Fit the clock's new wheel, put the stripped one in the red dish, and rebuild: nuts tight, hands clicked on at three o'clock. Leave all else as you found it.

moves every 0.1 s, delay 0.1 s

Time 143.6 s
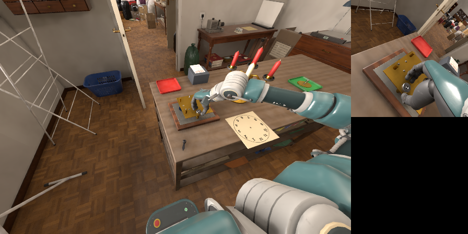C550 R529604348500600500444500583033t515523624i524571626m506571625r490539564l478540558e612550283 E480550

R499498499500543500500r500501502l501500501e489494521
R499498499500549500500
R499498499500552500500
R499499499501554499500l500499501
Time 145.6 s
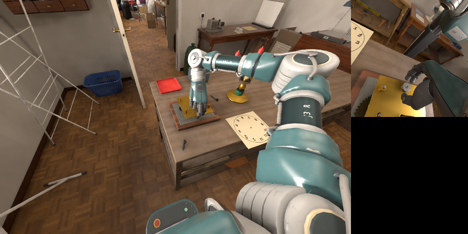C550 R529603347501600500491500400033t515523624i524571626m506571625r490540566l479539560e581540316 E480550

R499500498501555500500
R499501498501555500500
R499502498501555501500t500503500i500494499m500496500
R499502498501556501500i500493499m500495500
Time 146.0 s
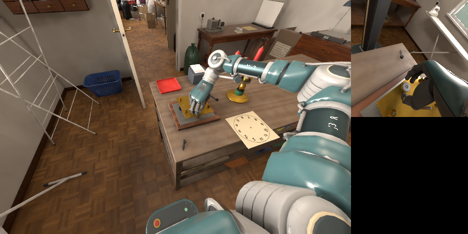C550 R529604348501600500416501446033t515523624i524571626m506571625r490540566l479539560e600544300 E480550

R499501498501547501500t500503501i500494500m500495500
R499499498501526501500t500503500i500496500m500495500
Rt500503500i500501500m500495500
Rt500504500i500501500m500495500
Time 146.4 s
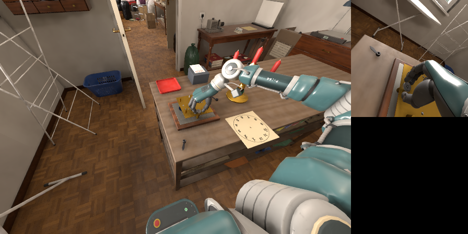C550 R529604348500600500400500497022t515527624i524564625m506564625r490540566l479539560e607547292 E480550

R499500499m500495500
Rt500501500i500499500m500499500
Rt500506498i499496499m500498498r500500498l500500498
R500500498500500499500t501511497i499494499m499496498r500500497l501500497
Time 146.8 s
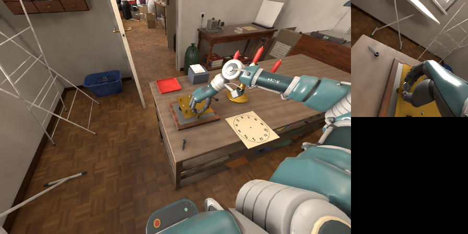C550 R529604348500600500400500497020t515528624i524564625m507562625r490540566l479539559e607547292 E480550

Rt501512496i499494498m499495497
R500500498t501510498m500494498r500500497l501501497
Rt501508498i499495499r500500497
Rl500500498
Rt501511497r500500497l500500498
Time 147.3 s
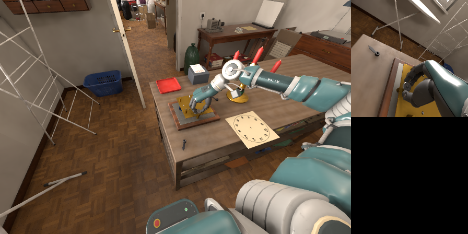C550 R529604347500600500400500497018t515530624i524563625m506562625r490540562l479540556e607547291 E480550

Rt502512496i499494498m499493497l500500498
R500500498500499500500t502513496i499493498r500500497l500501498
R500499498500483500500l500501498e492494511
R500498498500463500500t502512497r499501498
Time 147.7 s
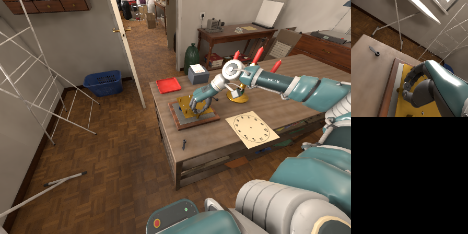C550 R529604348500600500401500488017t515531623i523563625m506562625r491540558l479540553e606546293 E480550

R500499498500450499500
R500499498500446500500t500510498l500501499e465490537
R500499498500445500500t500507498i499494498m501494498r500501499
R500499498500445500500i499495498
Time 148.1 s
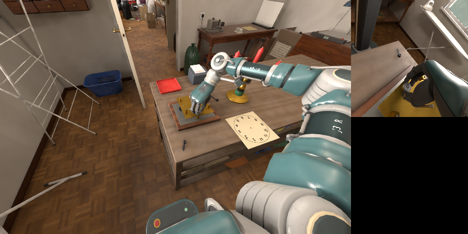C550 R529604347500600501436500423017t515530624i523563625m506562625r490541557l478541551e593542307 E480550

R500499498500446499500r500502499
R501499499500446499500i500496499m500495498e465493523
R501500499500446499500
R501499499500446499500
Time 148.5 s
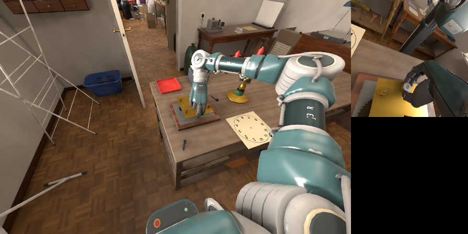C550 R529604347500600500500500400017t515530624i524563625m506561625r490543556l478542551e583540315 E480550

R501500499500446499500t500511498i499495499m500494498e478490510
R501500499500446500500t501513497m500493498e482484506
R500500499500445500500i499495498m500493497
R500500499500445500500e497490499
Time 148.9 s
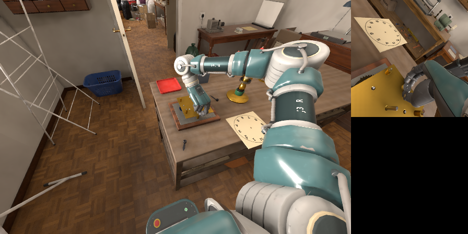C550 R530604347500600500571500430017t515529624i524562625m506561625r490543556l478542551e574536319 E480550

R500499499501446500500t501514496
R500499499501446500500i499496499
R500499499500446500500e517493489
R500499499500446500500
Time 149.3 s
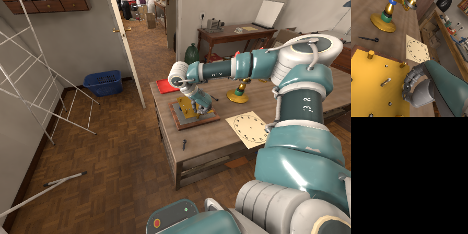C550 R530604347500600500600500502017t515529624i524562625m506560625r490543556l478542551e575532318 E480550

R500499499501446500500
R500499499501446500500
R499499499500446500500
R499499498500446500500e548524464
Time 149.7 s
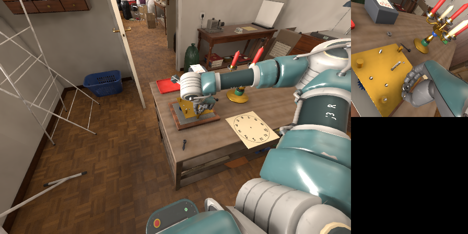C550 R529604347501600500561500579017t516529624i524562625m506560625r490543556l478542551e591533307 E480550

R499499498500446501500e550534457
R499498498501446501500
R499498499501450501500
R499499499501455501500t498512496i499493498m500494498
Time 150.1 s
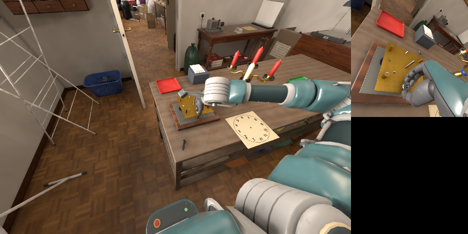C550 R529604347501600500489500599017t517531624i524563625m506561625r490543556l478542551e608546290 E480550

R499499499500460501500
R499499499500464501500t498510497i499494498m500494498
R499499499500476502500t499504499i499497499m500497499
Rt501500500i500501500m500500499
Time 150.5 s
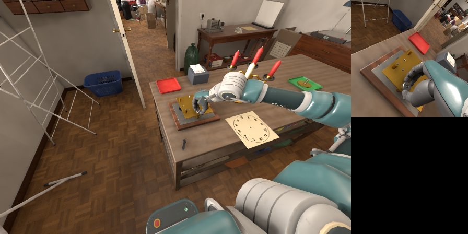C550 R529604347501600500443500582017t516530624i524563625m506562625r490543556l478542551e612550283 E480550

R499499498500498501500t501499500i500502500m500501500
Rt500498500i500502500m500502500
Rt500498500i500502500m500502500
Rt500496500i500504500m500505500
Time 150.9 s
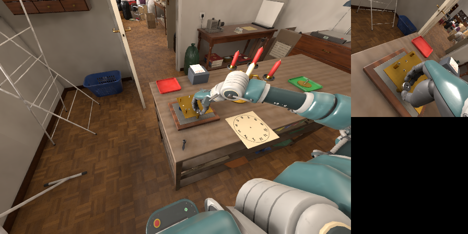C550 R529604347500600500442500581021t517528624i524566625m506564626r490543556l478542551e613550282 E480550

Rt499496500i500505500m500508499r500500503l500499504
Rt499496500m500506500r500499504l500499503
Rt499498500m500503500r500498507l501498506
hold
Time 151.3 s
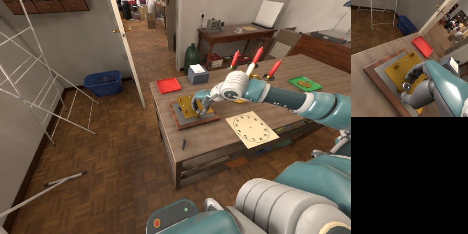C550 R529604347500600500442500581032t516524624i524570625m506571625r490542559l478541554e613550282 E480550

Rr500500503l500500503
R499498499500501500500r500500502l500500502
R499498499500514500500r500500502
R499498499500531500500
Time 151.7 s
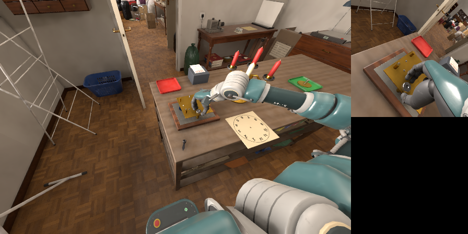C550 R529604347500600500444500583033t516523624i524571625m506571625r490541564l478539558e613550282 E480550

R499498499500542499500r500499501
R499497499500549499500r500499501e481491532
R499498499500554500500
R499500499500556500500e462483545
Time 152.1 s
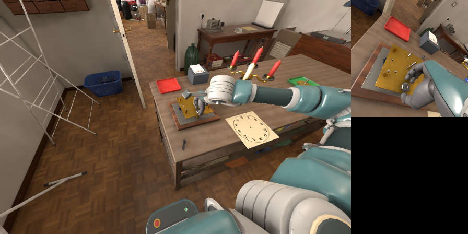C550 R529603347500600499504501600033t516523624i524571625m506571625r490540566l478539559e608547291 E480550

R500499500500556499500l500500501
R500498499500556499500e457483538
R499499498500556499500e457485533
R499499498499556499500e457476526
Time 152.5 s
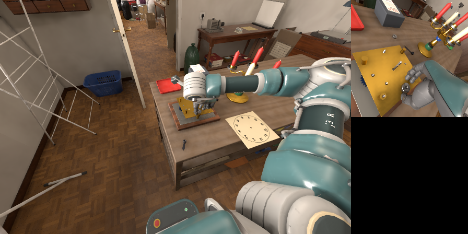C550 R529603347499600500575500566033t516523624i524571625m506571625r490540566l478539560e591540309 E480550

R500499498499557499500e462475519
R500499499500557499500e468479513
R500500499500556500500
R500500499500556500500e487502507
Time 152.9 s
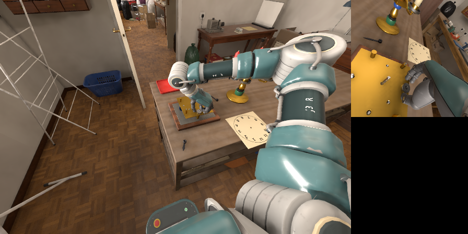C550 R529603347500600501599500490033t516523624i524571625m506571625r490540566l478539560e576532317 E480550

R500501499499556500500
R499500499500555500500
R499499498500555500500
R500499498500556500500e514505494
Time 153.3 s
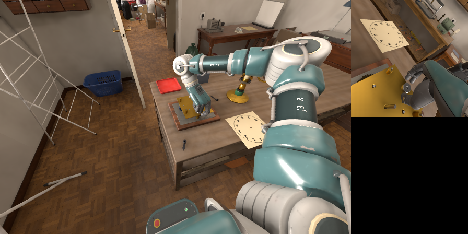C550 R529603347500600500552500415033t516523624i524571625m506571625r490540566l478539560e574535319 E480550

R500499499500556500500
R500499499501555500500
R500499498501555500500
R500500498500555500500
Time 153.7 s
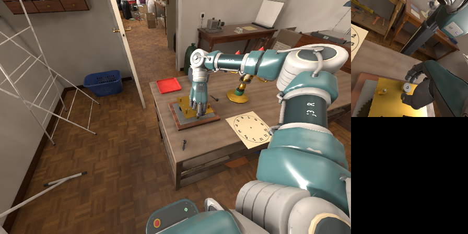C550 R529603347501600500483500401033t516523624i524571625m506571625r490540566l478539560e580536316 E480550

R499500498500556501500
R499501498501556501500
R499501498501555500500t499503500i500496500m500496500
R499502498501555500500t499504500i500495500m500495500
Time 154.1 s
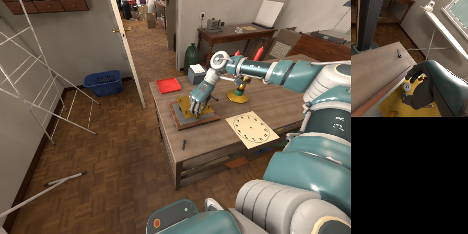C550 R529604347501600500412501453031t515524624i524570625m506570625r490540566l478539560e599541301 E480550

R499501498501549501500t500504500m500495500
R499500498501528501500t500504500i500495500m500495500
R499499499500509500500t500503500i500495500m500495500
Rt500503500i500495500m500500499
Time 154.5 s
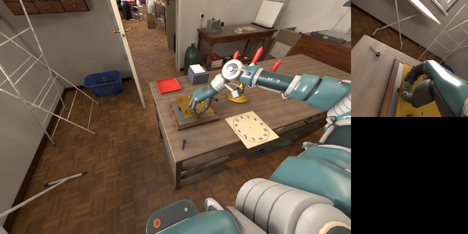C550 R529604348500600500400500497021t515529624i524564625m506564626r490540566l478539560e607545292 E480550

R499500499t500501500i499499500m500499500
R500500498501500500500t500506498i499498499m500497499r500500499l501500499
Rt501510497i499496498m500495498r500500497l501500497
R500500499500494500500t500508498i499496499m500496499
